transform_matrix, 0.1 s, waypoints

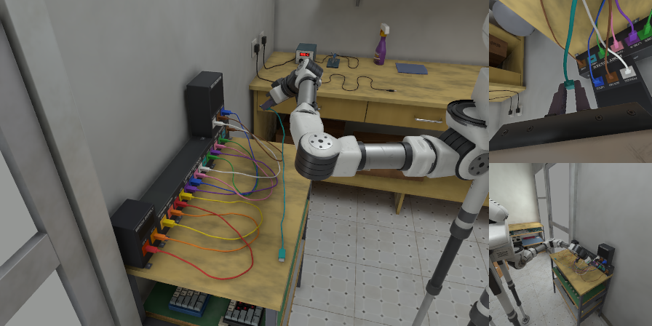R 790 -283 182, 64 -32 -70, 45 90 0, 16. Base. Camera 525 847 721, 25 -79 -56, -96 -29 -2
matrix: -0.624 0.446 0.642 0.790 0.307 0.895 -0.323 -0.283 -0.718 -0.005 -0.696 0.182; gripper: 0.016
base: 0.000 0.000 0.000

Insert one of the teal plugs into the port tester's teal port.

matrix: -0.673 0.224 0.705 0.840 0.156 0.974 -0.161 -0.278 -0.723 0.001 -0.691 0.165; gripper: 0.000
